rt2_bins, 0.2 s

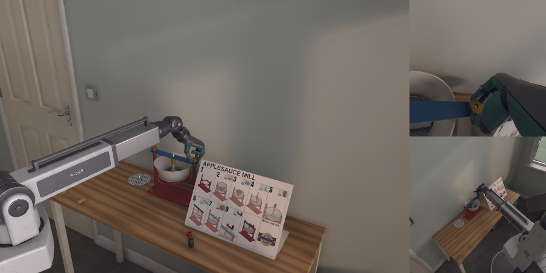R 811 140 239, 0 1 -100, 99 -14 0, 18, tips 10 27 121, 26 60 122, 6 61 122, -8 28 67, -17 30 58. Base. Camera 51 -1058 995, 51 75 -41, 83 -56 1

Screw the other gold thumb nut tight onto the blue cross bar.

0 128 128 128 128 127 124 240 125 118 133 129 133 130 128 132 130 128 128 127 128 128 127 128 128 128
